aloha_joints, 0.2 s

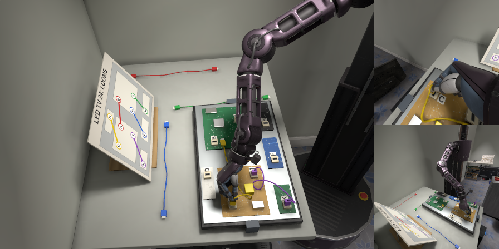R joints 53 44 -90 68 25 -27 127, 590 -251 109, 30 51 -80, 70 -69 -17, 0, tips 13 35 106, 14 45 106, 2 44 104, -9 36 47, -18 35 43. Torso joints 871. Base. Camera 1019 -71 1040, -50 -38 -78, -55 83 -6
[0.920, 0.773, -1.577, 1.189, 0.431, -0.463, 2.217, 0.00, 0.013, 0.035, 0.106, 0.014, 0.045, 0.106, 0.002, 0.044, 0.104, -0.009, 0.036, 0.047, -0.018, 0.035, 0.043, 0.871, 0.000, 0.000, 0.000]

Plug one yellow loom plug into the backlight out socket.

[0.961, 0.766, -1.626, 1.182, 0.518, -0.480, 2.159, 0.00, 0.015, 0.058, 0.097, 0.018, 0.023, 0.096, 0.002, 0.046, 0.105, -0.008, 0.036, 0.047, -0.018, 0.035, 0.043, 0.871, 0.000, 0.000, 0.000]
